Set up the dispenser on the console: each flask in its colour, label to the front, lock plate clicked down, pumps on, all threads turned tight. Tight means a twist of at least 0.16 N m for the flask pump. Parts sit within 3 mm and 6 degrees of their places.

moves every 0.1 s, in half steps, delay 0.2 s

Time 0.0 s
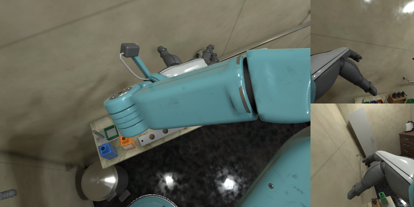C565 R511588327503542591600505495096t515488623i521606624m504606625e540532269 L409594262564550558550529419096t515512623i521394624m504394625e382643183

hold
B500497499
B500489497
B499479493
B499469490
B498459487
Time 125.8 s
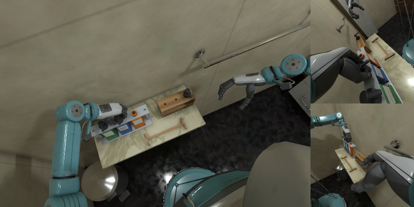C565 R560666326465577446416500554067t515506624i521587625m504588625e654605304 L448678317501600500414501450024t522473624i521432626m504435625e428636237

hold
Lt494489497i500509498m501503499
Lt501500500i499500500m500501500
L503500497499500502500t500501500i500499500m500499500
Lt500501500i500498500m500498500
Lt499501500i500498500m500498500
L501494498500502500500t499502500i500497500m500497500
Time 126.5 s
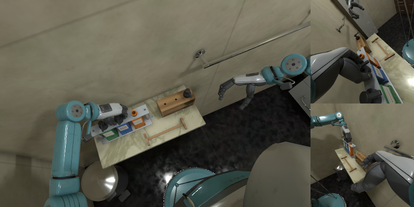C565 R560666326465577446416500554067t515506624i521587625m504588625e654605304 L448678316500600500414500449029t522476625i521430626m503433625e428636237

L501466498t497508500i500493500m501490500
L504434502t495507500m501489500
L520418509500496500500t495505500m501493500
L542422519500490500500t496501500i500499499m500499500
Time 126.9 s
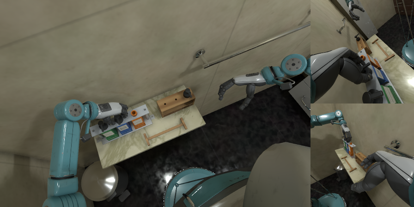C565 R560666326465577446416500554067t515506624i521587625m504588625e654605304 L448671316500600500413500450042t520481625i521425626m504425625e427634237

L569454531500482500500
L591488541500476500500
L602506546500474500500t499500500
L602512546500474500500
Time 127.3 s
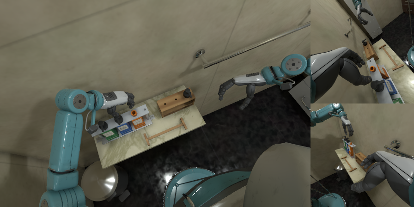C565 R560666326465577446416500554067t515506624i521587625m504588625e654605304 L462660322500600500420500440044t516483625i521424625m504424625e430633243

L600516545501474498500
L600520545501474498500
L599526542500474500500
L599528542502474501500
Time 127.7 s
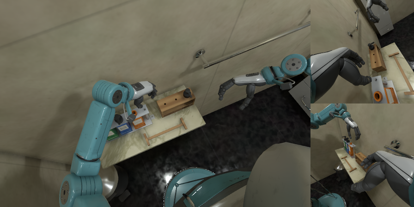C565 R560666326465577446416500554067t515506624i521587625m504588625e654605304 L486664333500600500435500424044t515483625i521424625m504424625e440637253

L599530544502474501500
L597532543500474500500
L593534542501474498500
L588534539503476499500
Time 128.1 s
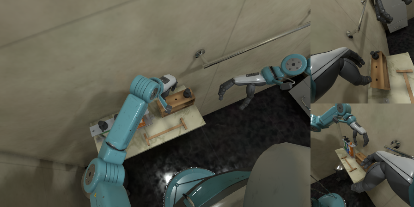C565 R560666326465577446416500554067t515506624i521587625m504588625e654605304 L507671342500600499450499413044t515483625i521424625m504424625e456640262

L576532532502480501500e561492530
L559526524500484500500e538480528
L530514516e517484516
Le505494504
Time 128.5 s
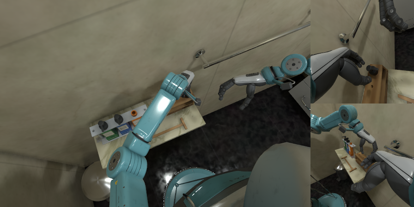C565 R560666326465577446416500554067t515506624i521587625m504588625e654605304 L521676348500600500462500408044t515483625i521424625m504424625e469638268

hold
hold
L500514500500502500500e493496501
L500528500500504500500e488492503
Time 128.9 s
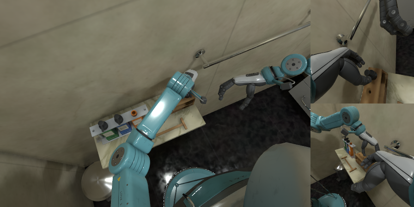C565 R560666326465577446416500554067t515506624i521587625m504588625e654605304 L523677348500600500463500407044t515483625i521424625m504424625e470638269

L497542501e490494502
L500548500500502500500e496498500
L500542500e497498501
L500530500e497498501
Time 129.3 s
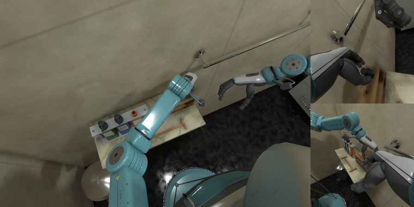C565 R560666326465577446416500554067t515506624i521587625m504588625e654605304 L522685349500600500461500408044t515483625i521424625m504424625e468637269

L500514500
L500504500
hold
hold
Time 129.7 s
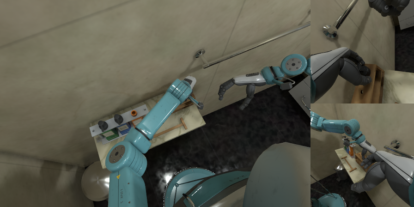C565 R560666326465577446416500554067t515506624i521587625m504588625e654605304 L522689349500600500461500408044t515483625i521424625m504424625e468636269

Lt500494500i500504500m500505500
hold
Li500504500m500505500
Lt500495500i500504500m500505500
Lt500495500i500504500m500505500
Lt500495500i500504500m500505500
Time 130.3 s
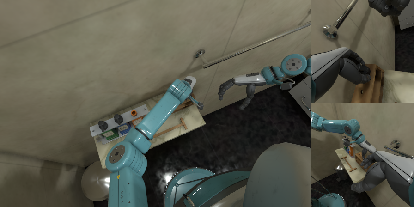C565 R560666326465577446416500554067t515506624i521587625m504588625e654605304 L522689349500600500461500408033t515477625i521428625m504430625e468636269

Lt500500499i500504501m500500499
Li500504500m500500499
Lt500495499i500501500m500502500
Lt500488498i500503498m500504499
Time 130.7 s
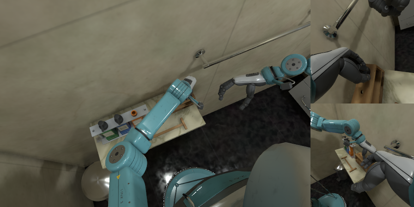C565 R560666326465577446416500554067t515506624i521587625m504588625e654605304 L522689349500600500461500408029t515476624i521432626m504431625e468636269

Lt501487498i500503499m500504499
Li500506498m500505498
L500488500t501488497e492488503
L500464500i500507498e482472512
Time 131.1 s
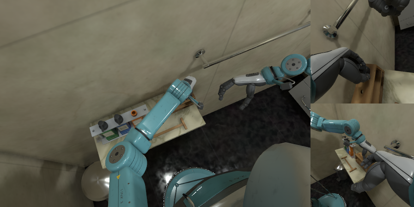C565 R560666326465577446416500554067t515506624i521587625m504588625e654605304 L522689348500600500461500408027t516473624i521432625m504431625e468636269

L500434500e477462516
L500408500m501506499e479458517
L496394498e477454516
L489390495
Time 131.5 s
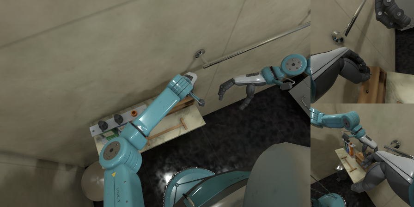C565 R560666326465577446416500554067t515506624i521587625m504588625e654605304 L522673348500600500461500408026t516473624i521432625m504432626e464629272

L465410485t500488497m500506498
L432442470t500486497i499507499
L406470460500498500500t500485496i499508498m500507497
L398482454t501484496i499509498
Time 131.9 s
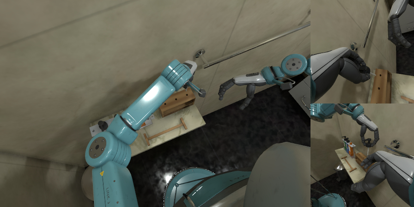C565 R560666326465576446416500554067t515506624i521587625m504588625e654605304 L515658345500600500461500408026t516473624i521432625m504432626e454622272

L396488454
L398490454
L398492454
L396494454
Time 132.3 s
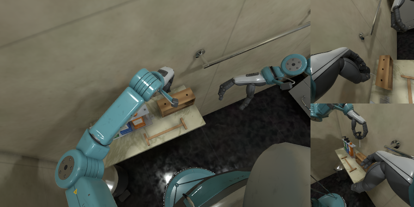C565 R560666326465577446416500554067t515506624i521587625m504588625e654605304 L490654334500600501461501408026t516473624i521433625m504432625e437623260

L400498455
L405500458t500487497i500507498
L423508466498498499500t500488497i500506498m501506498
L449520477t500489497
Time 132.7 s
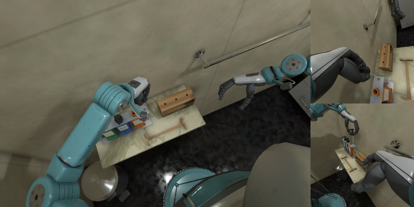C565 R560666326465577446416500554067t515506624i521587625m504588625e654605304 L469653325500600501462501408026t516474624i521433625m504432625e424622244

L474522489m501505498
L490512498499500502500
hold
hold
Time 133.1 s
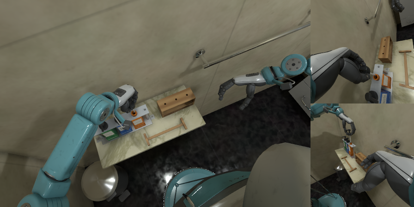C565 R560666326465577446416500554067t515506624i521587625m504588625e654605304 L464657323500600500462500407026t516474624i521433625m504432625e421623238

hold
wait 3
L499510497502498501500
L500520496503496503500
L499536497
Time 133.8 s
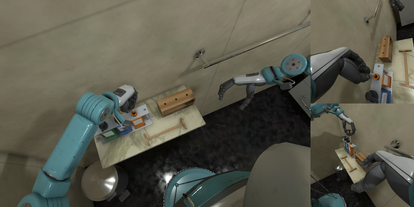C565 R560666326465577446416500554067t515506624i521587625m504588625e654605304 L464657323500600500462500407026t516474624i521433625m504432625e421623238

L500546500
L500552500
L500548500502500501500
L500536500
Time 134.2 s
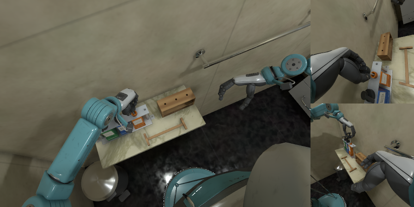C565 R560666326465577446416500554067t515506624i521587625m504588625e654605304 L464665323498600501464500407026t516474624i521433625m504432625e422627236

L501524498
hold
L500504500
hold
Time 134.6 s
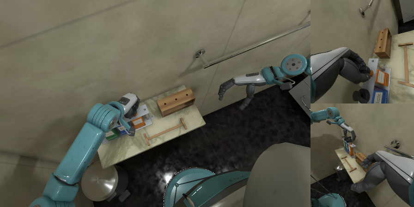C565 R560666326465577446416500554067t515506624i521587625m504588625e654605304 L464672322498600502464501407026t516474624i521433625m504432625e423629235

hold
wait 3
L500504500
L500508500
L500510500
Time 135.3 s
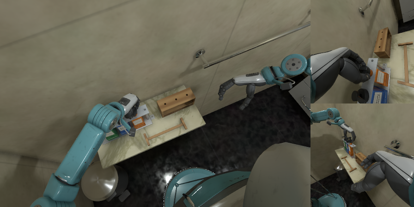C565 R560666326465577446416500554067t515506624i521587625m504588625e654605304 L464673323498600502464501407026t516474624i521433625m504432625e423629235

L500508500
L500508500
L500508500
hold
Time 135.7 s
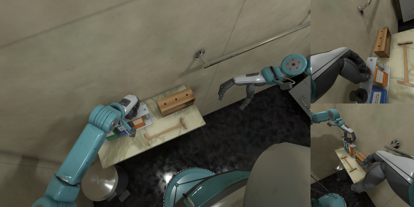C565 R560666326465577446416500554067t515506624i521587625m504588625e654605304 L464675322498600502464501407026t516474624i521433625m504432625e423630235

hold
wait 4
L500504500
L500508500500504500500
L500508500500520500500
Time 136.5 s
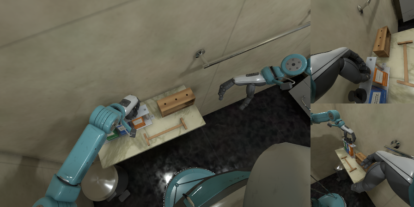C565 R560666326465577446416500554067t515506624i521587625m504588625e654605304 L464675322498600502464501407026t516474624i521433625m504432625e423630235

L498506499500542500500i499505499m500506498
L496502498500568500500i499506499m500507498e495472522
L497502497498586499500
L496502498498596499500t500487497i500507498
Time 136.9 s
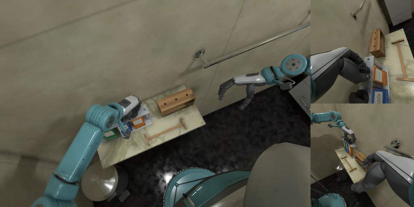C565 R560666326465577446416500554067t515506624i521587625m504588625e654605304 L464677322498600502438501421026t516474624i521432625m504432625e423628237

L498502499500600500500t500486497i500508498m501508497
L498500499500574500500t500485496i500509498
L501500498500534500500
Lt500488497i499506499m500507498
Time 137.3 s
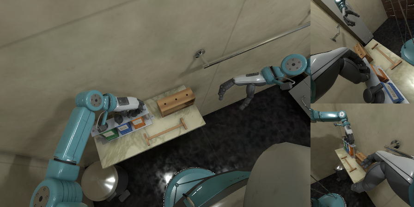C565 R560666326465577446416500554067t515506624i521587625m504588625e654605304 L463677322501600502403501477026t516474624i521433625m504432625e428625248

Lt500489498i499505499m500506498
L500500500500500500500
Lt500495499i500503499m501503499
Lt500500499i501500500m501500500
L500502500500498500500t500501500i501499500m500499500
Lt500501500i500498500m500498500
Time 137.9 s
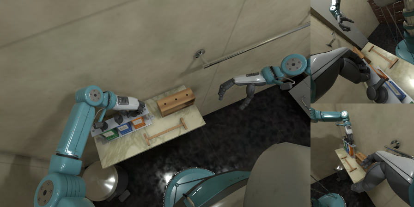C565 R560666326465577446416500554067t515506624i521587625m504588625e654605304 L463677322501600502403501478028t516475624i521432625m504431625e429625249

L498484499t500502500i500498500m500498500
L498462499t500504500i500496500m500496500
L498440505505484494500t500507500i500494500m500493500
L494432513511456481500m500495500
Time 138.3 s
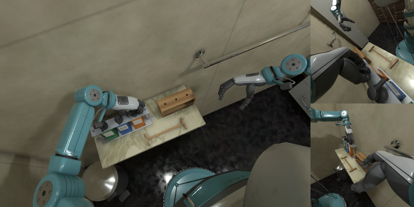C565 R560666326465577446416500554067t515506624i521587625m504588625e654605304 L463673322500600502403501477033t516477624i521429625m504429625e428624249

L497446501514438473500t499503500
L509470480517430471500e457514395
L528492475517434472500e468516400
L544502485513446475500
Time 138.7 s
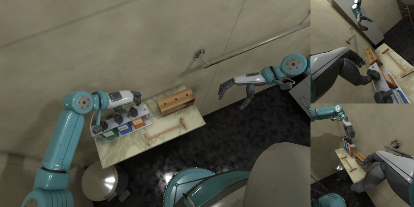C565 R560666326465577446416500554067t515506624i521587625m504588625e654605304 L464662322513598515421519442043t515482624i521424625m504424625e420625234

L539516496510468483500
L518530499
L483526499501498498500
L451512502
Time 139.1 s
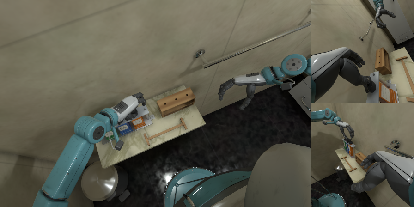C565 R560666326465577446416500554067t515506624i521587625m504588625e654605304 L470666321520594526442533426043t515482624i521424625m504424625e419629225

L442502518
L452500538
L476500555t499501500
L498502563
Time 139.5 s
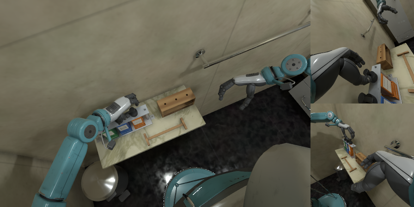C565 R560666326465577446416500554067t515506624i521587625m504588625e654605304 L461667324520594526442533425042t516482624i521424625m504424625e419629226

L527502553t498501500
L548500539
L558500513e510500522
L560500487t500498499
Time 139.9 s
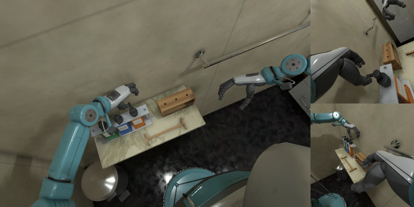C565 R560666326465577446416500554067t515506624i521587625m504588625e654605304 L467667336520595526442533425046t514485625i521424625m504424625e424630237

L548500462t501497499
L530502443t502497500
L501504439t502498500
L475504443t503500501
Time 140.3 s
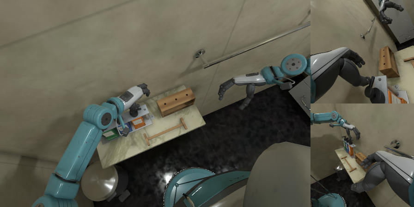C565 R560666326465577446416500554067t515506624i521587625m504588625e654605304 L475667329519594526442533426042t513481624i521424625m504424625e423630233

L454502462
L442502483t502503501
L440502513t500504500
L449502536t499504500
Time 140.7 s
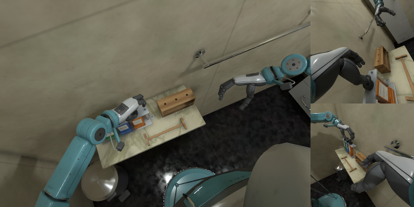C565 R560666326465577446416500554067t515506624i521587625m504588625e654605304 L467667320520594526442533425040t517480624i521424625m504424625e419628224

L470500552t498504500
L496500562
L523500556
L544500544t497500500e519500546
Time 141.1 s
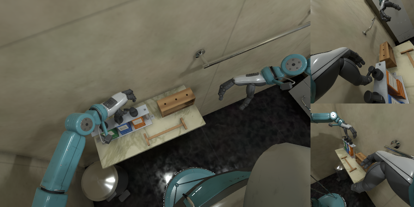C565 R560666326465577446416500554067t515506624i521587625m504588625e654605304 L461667332520594526442533425046t517485625i521424625m504424625e421629231

L557502519500498500500e510498526
L562500493t498497500
L550500466t500496500
L533500447t502496500
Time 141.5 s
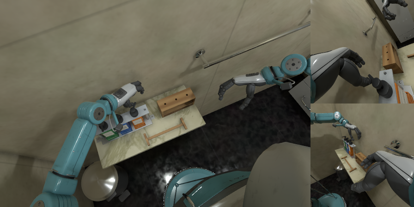C565 R560666326465577446416500554067t515506624i521587625m504588625e654605304 L472667334520595526442533425046t512485624i521424625m504424625e424629237

L518490455t503497500
L506472481t504499500
L494470493490482502500t503500500e499498497
L485484489478456505500t501501500e503508497
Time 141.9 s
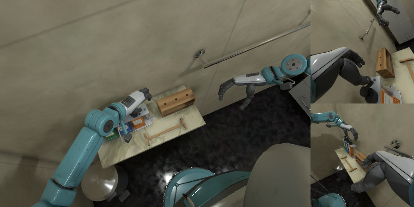C565 R560666326465577446416500554067t515506624i521587625m504588625e654605304 L475664327519595526443532424042t515481624i521424625m504424625e421629232

L471500483472438509500e506510501
L455508484470432508500
L455512493472434509500
L466514502474438508500
